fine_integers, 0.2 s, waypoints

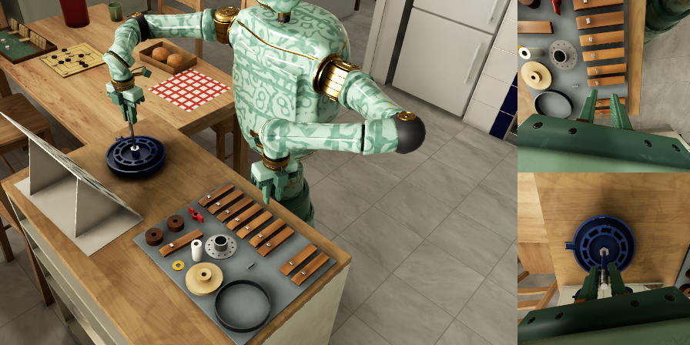R 461 -264 174, -1 0 -100, -26 97 0, 19. L 383 300 180, 0 -1 -100, -95 32 0, 24. Base. Camera 1035 870 1033, -54 -52 -66, -71 70 4
46088,-26376,17411,4032,-31035,52,1908,38319,29977,18025,18251,-25515,86,2398,0,0,0

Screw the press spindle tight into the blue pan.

46128,-26391,17387,3962,-31042,51,406,38278,29935,18095,18172,-25431,207,2398,14,-52,2
